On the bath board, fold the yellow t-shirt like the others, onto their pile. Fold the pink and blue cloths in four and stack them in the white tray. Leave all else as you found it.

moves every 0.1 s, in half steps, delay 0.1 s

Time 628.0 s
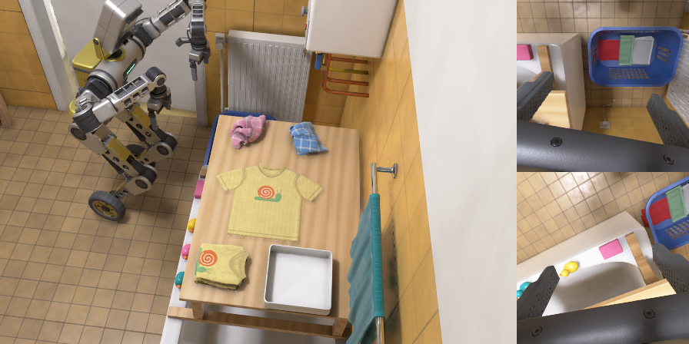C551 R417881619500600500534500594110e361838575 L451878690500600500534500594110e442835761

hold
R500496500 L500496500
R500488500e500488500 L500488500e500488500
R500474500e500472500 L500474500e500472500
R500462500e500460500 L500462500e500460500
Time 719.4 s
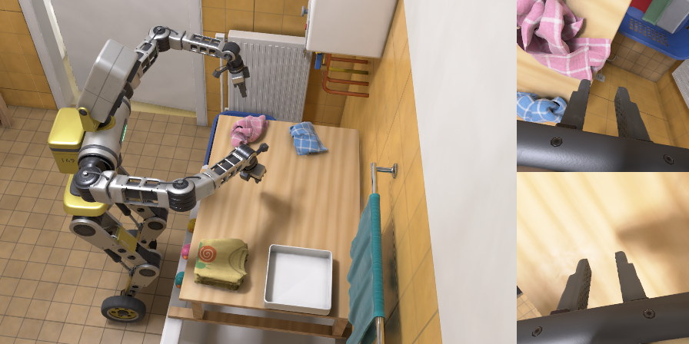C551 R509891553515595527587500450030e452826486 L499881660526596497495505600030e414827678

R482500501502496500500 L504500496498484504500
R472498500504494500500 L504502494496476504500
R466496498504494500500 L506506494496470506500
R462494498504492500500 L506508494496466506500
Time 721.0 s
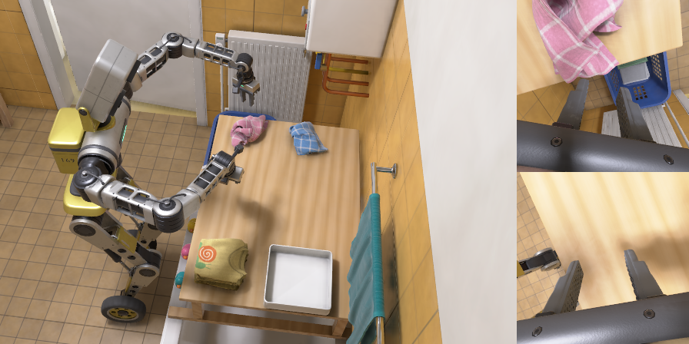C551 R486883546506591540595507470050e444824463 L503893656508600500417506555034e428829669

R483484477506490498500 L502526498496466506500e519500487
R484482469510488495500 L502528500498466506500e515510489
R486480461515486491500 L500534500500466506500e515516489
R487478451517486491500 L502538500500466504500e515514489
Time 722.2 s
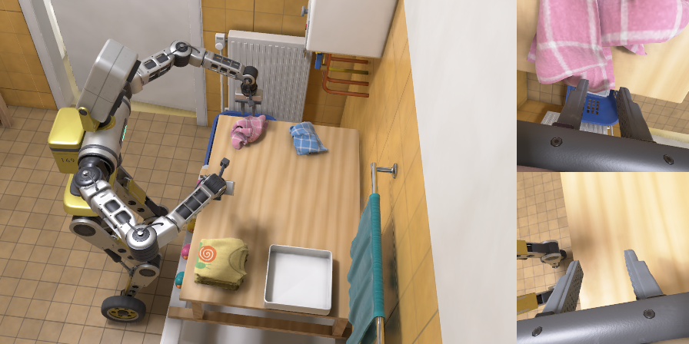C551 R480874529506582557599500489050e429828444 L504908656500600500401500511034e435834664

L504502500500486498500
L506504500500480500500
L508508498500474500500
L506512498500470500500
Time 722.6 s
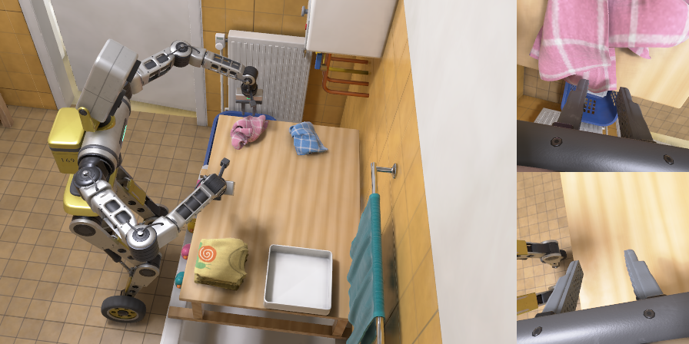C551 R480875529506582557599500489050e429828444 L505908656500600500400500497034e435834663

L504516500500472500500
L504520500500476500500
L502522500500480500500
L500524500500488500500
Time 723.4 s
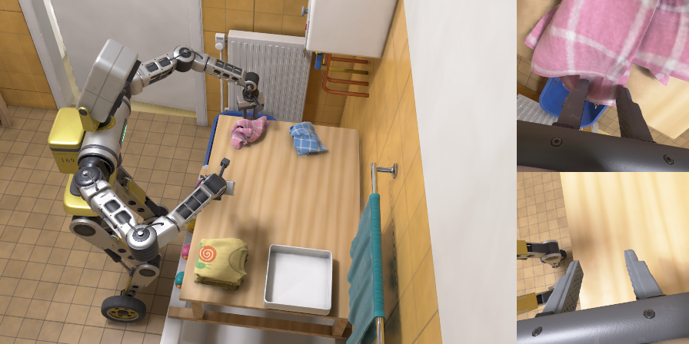C551 R480874529506582557599500489050e429828444 L506915656500600500403500477034e437838661

hold
hold
hold
hold
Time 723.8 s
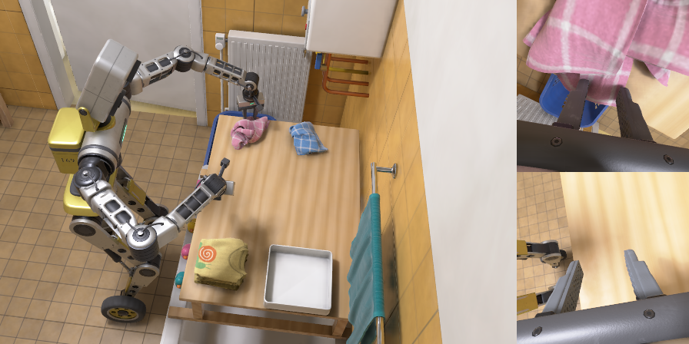C551 R480874529506582557599500489050e429828444 L506915656500600500403500477034e437838661

hold
L500504500
L500506500
L500506500
L500506500
L500506500
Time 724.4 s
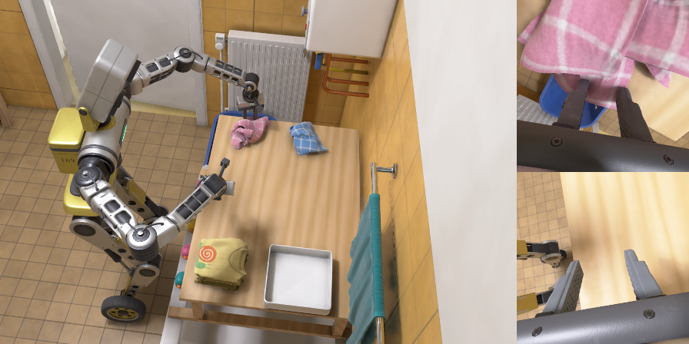C551 R480875529506582557599500489050e429828444 L506916656500600500403500477034e437838661

L500506500
L500506500
hold
L500508500
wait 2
L500508500500500500492
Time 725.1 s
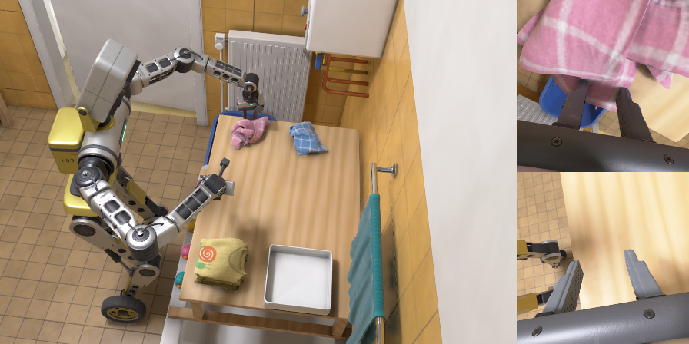C551 R480874529506582557599500489050e429828444 L506917656500600500403500477034e438838661

hold
L500506500500500500492
hold
L498506500500500500492
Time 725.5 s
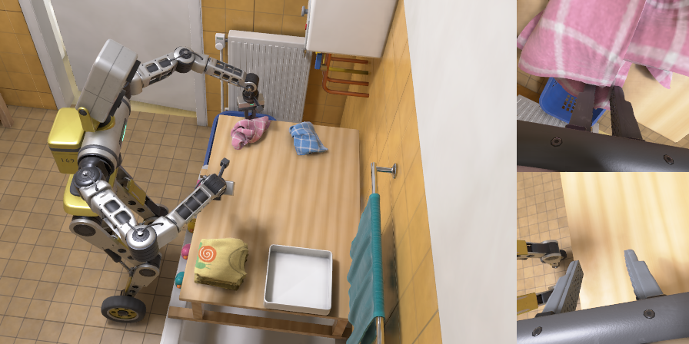C551 R480874529506582557599500489050e429828444 L506917656500600500403500477018e438838661

hold
L500508502500500500496
hold
L498508500500500500497
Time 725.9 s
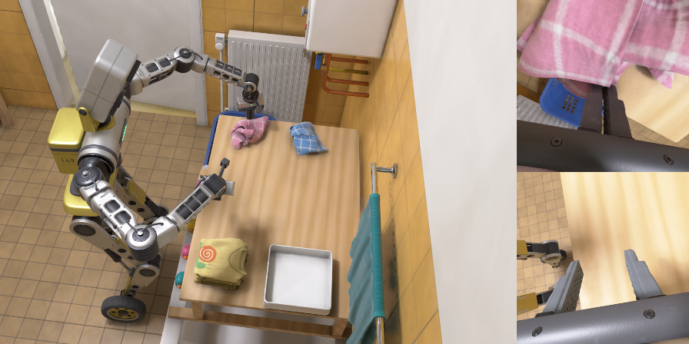C551 R480874529506582557599500489050e429828444 L506917656501600500403501477004e437838661

hold
hold
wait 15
L500490500
L498476500
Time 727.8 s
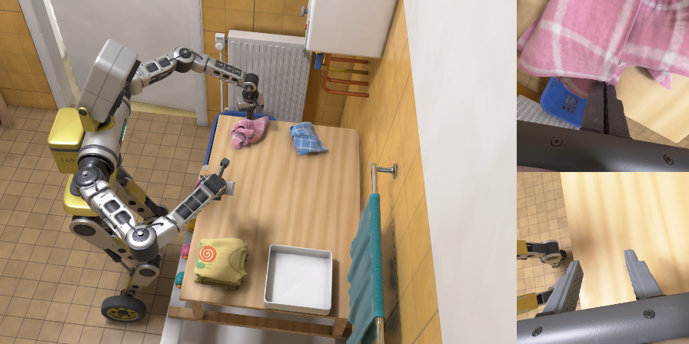C551 R480874529506582557599500489050e429828444 L506916656501600500403501477002e437838661

L498456500500502502500
L498438498
L498430494500504502500
L498432492
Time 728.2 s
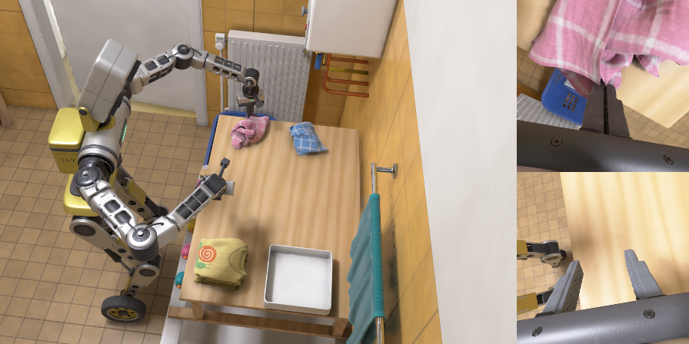C551 R480874529506582557599500489050e429828444 L505904655500600500402500479001e436833663

L498434492500504498500
L499434490500506494500
L497434486500508492500
L497434480498508492500
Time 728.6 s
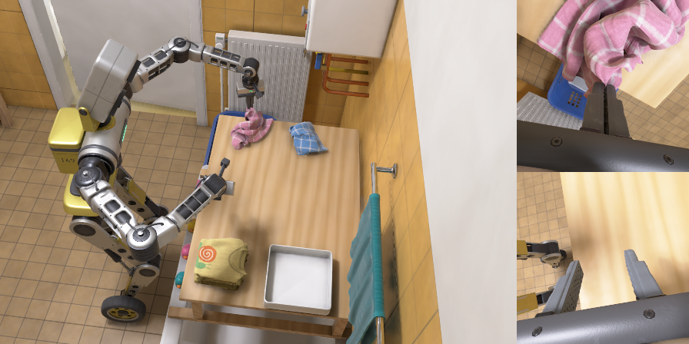C551 R480874529506582557599500489050e429828444 L505892653503600500402503482001e432827666

L495434476498506492500
L496436474500506492500
L494438472500508492500
L494438468499508490500e488472505
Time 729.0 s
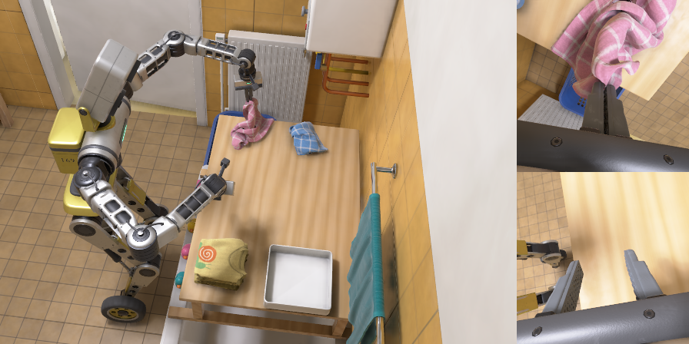C551 R480874529506582557599500489050e429828444 L504878648509600500401509487001e429822668

L494438468499508490500
L496440468498508492500
L496442468500508492500
L496442466500506492500
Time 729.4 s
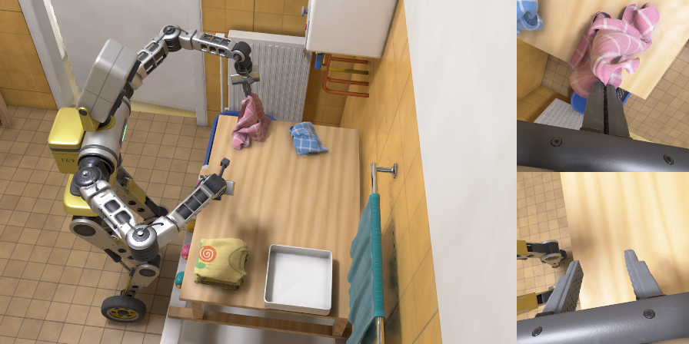C551 R480874529506582557599500489050e429828444 L503865641516599498401516493001e427817668

L496440464501506490500
L494440462501508490500
L494442460500508492500
L497442458500506492500
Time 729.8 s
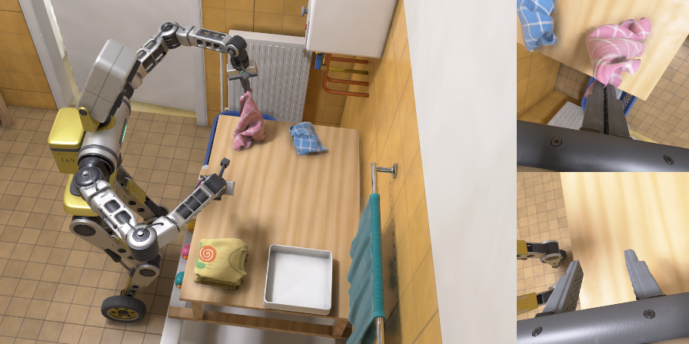C551 R480874529506582557599500489050e429828444 L501852633523597498403523498001e427813667

L495446454500506492500
L495446454501508490500
L495450452501508490500
L495454450501508490500e505472482
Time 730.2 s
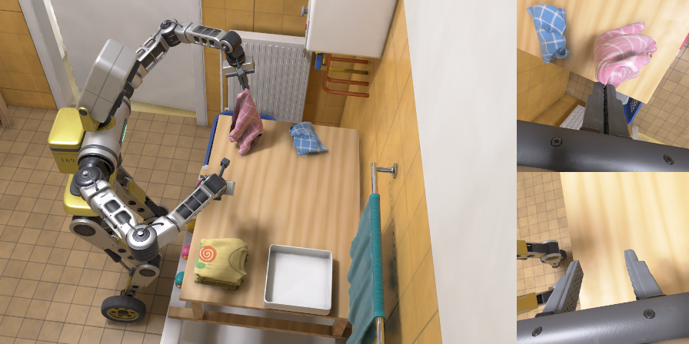C551 R480874529506582557599500489050e429828444 L500840624529596497404529503001e428808664

L495458448500506492500
L495462448500504492500
L495466446500504492500
L493470442500504492500
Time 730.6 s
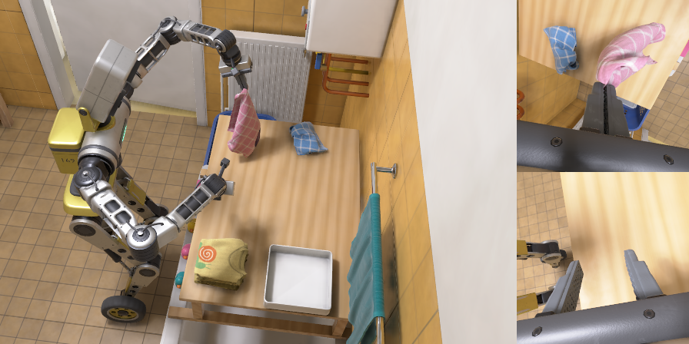C551 R480875529506582557599500489050e429828444 L499831612535594496406535507001e430803659

L494472438500504492500
L494474436500504492500
L495480448500502492500
L496488462
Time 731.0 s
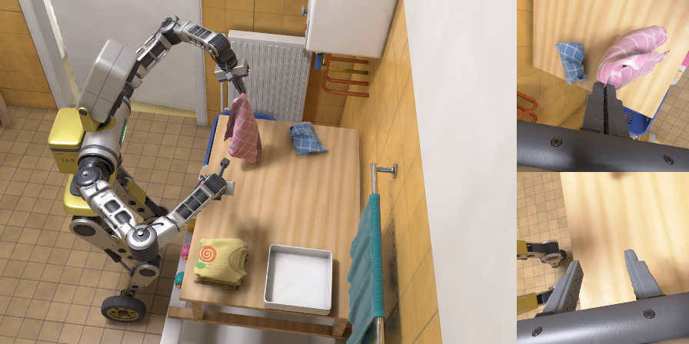C551 R480874529506582557599500489050e429828444 L497825599540592496409540510001e433799654

L497494480498502498500
hold
hold
hold
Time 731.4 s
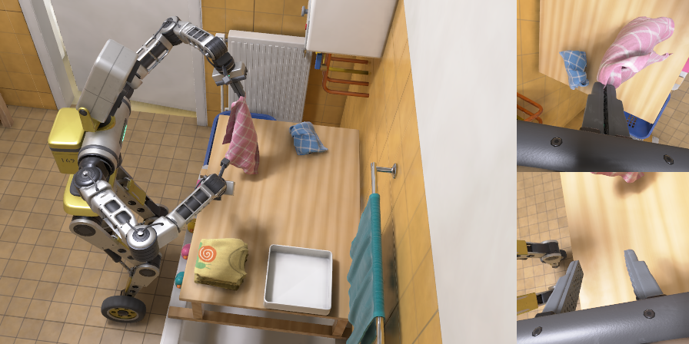C551 R480874529506582557599500489050e429828444 L497824595541591495410541510001e433798652

hold
hold
hold
hold
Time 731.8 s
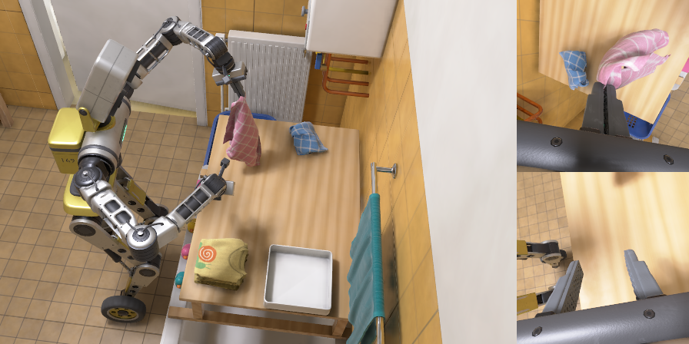C551 R480874529506582557599500489050e429828444 L497824595541591495410541510001e433798653

hold
hold
hold
hold
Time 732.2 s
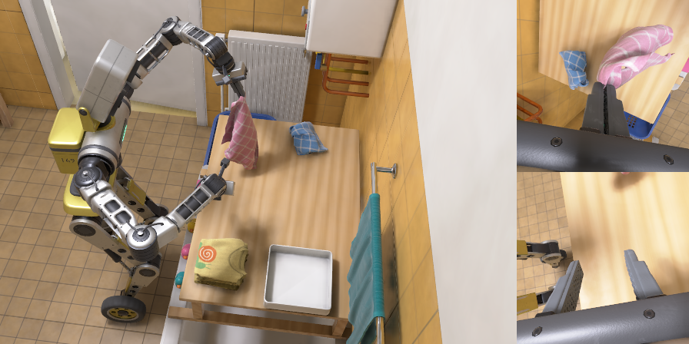C551 R480875529506582557599500489050e429828444 L497824596541591495410541510001e433798653

hold
hold
hold
hold
